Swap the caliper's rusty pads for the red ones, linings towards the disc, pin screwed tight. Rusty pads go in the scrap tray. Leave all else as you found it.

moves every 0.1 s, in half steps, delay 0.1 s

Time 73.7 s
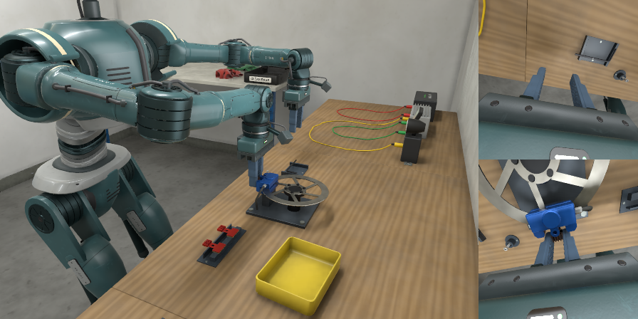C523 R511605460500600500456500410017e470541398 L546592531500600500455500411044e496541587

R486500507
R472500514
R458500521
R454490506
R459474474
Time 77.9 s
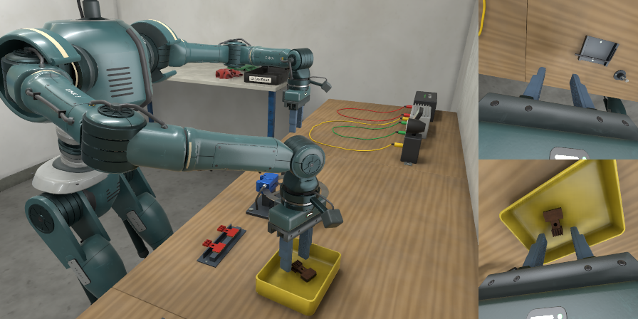C523 R527612394500600500428500431048e455543377 L546592531500600500455500411044e496541587

R444458548500480500500e471474470
R430486561500476500500e469484471
R420502570502474501500
R414508572501472503500
R424514565499474502500
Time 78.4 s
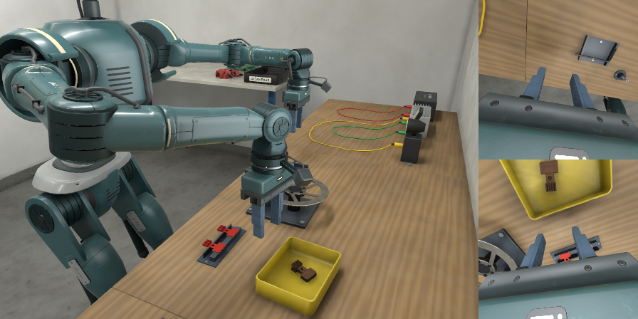C523 R512603407501600500441500419048e448537369 L546592532500600500455500411044e496541587

R441526551500478500500
R459528535502484501500
R473522521
R486512513500496500500
hold
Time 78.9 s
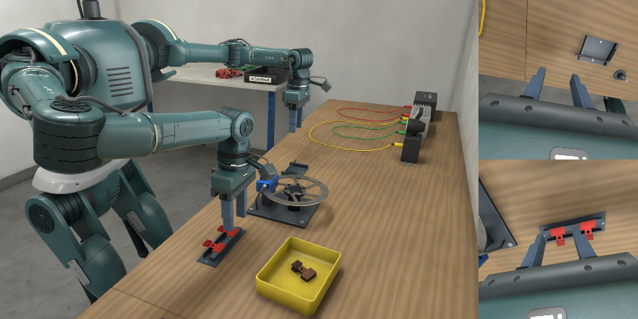C523 R497608419500600500456500410048e445540367 L546592531500600500455500411044e496541587

hold
hold
R502518501501500503494
R502534501499502502500
R500534500500502500500
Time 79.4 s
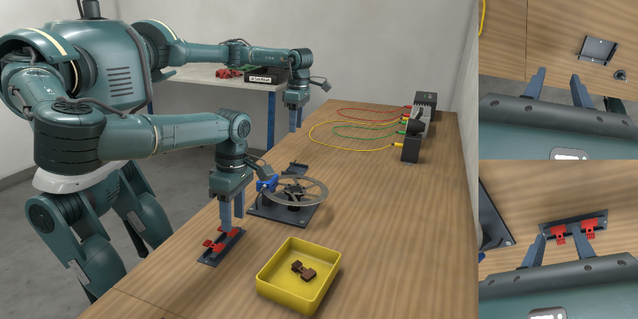C523 R497609420500600500456500410047e445541367 L546592531500600500455500411044e496541587

R500524500
hold
R500504500
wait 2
R500500500500500500460
R500500500500500500460
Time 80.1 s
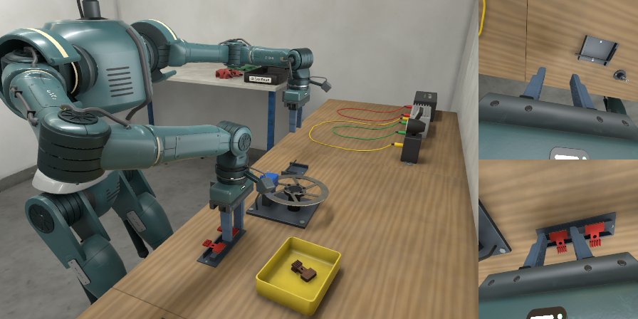C523 R497615420500600500456500410042e445543368 L546592531500600500455500411044e496541587

R500500500500500500460
hold
hold
hold
R502490501
R500470504504502500500
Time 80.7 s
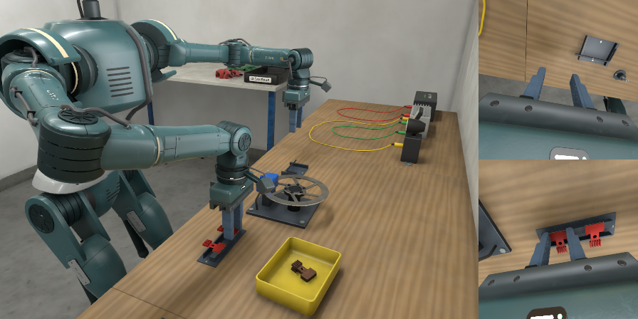C523 R497615420500600500456500410029e445543368 L546592531500600500455500411044e496541587

R503458512514504497500 L492496488493498506486
R506460522527506494500 L477492466483494514500
R507468529535508494500 L465488450475492522500
R506472531538510492500 L463486445474490526500
R508474532539510491500 L463486445473490528500
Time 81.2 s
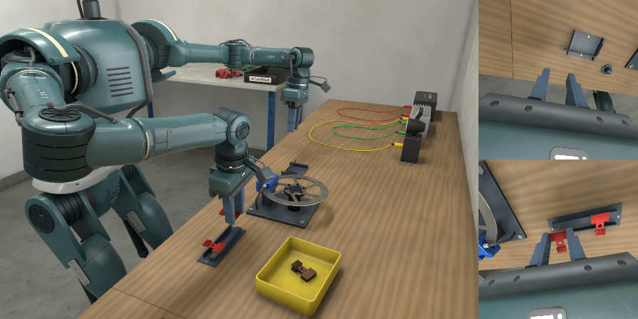C523 R498606424504598517452517414029e441542365 L542591525491599489459486410030e497541586

R508472532539510491500 L464484443471490527500
R509472530538510492500 L463484445471490527500
R509472530538510492500e472508488 L465482446471490527500e502506496
R509472530536510492500 L465482444472490525500
R507472529536510492500 L465482446472490525500
